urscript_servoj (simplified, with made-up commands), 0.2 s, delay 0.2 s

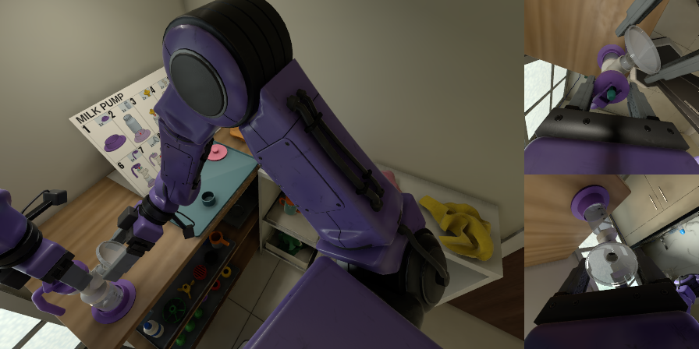R joints 140 -9 9 114 -103 64 33, 463 14 907, 11 85 -51, -91 30 30, 78. L joints 102 34 83 103 66 106 -30, 471 83 937, 0 0 -100, -91 -42 -1, 58. Torso joints 688. Base. Camera 101 -59 1401, 45 -47 -76, -72 -69 0
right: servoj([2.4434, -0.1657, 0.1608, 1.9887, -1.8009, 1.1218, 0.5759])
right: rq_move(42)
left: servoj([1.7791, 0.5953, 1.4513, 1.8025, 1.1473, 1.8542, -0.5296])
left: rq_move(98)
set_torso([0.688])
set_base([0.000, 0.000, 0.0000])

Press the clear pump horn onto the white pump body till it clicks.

right: servoj([2.4534, -0.1547, 0.1524, 1.9982, -1.8226, 1.1323, 0.5746])
right: rq_move(0)
left: servoj([1.7752, 0.5896, 1.4521, 1.8054, 1.1481, 1.8464, -0.5354])
left: rq_move(132)
set_base([0.000, 0.000, 0.0012])
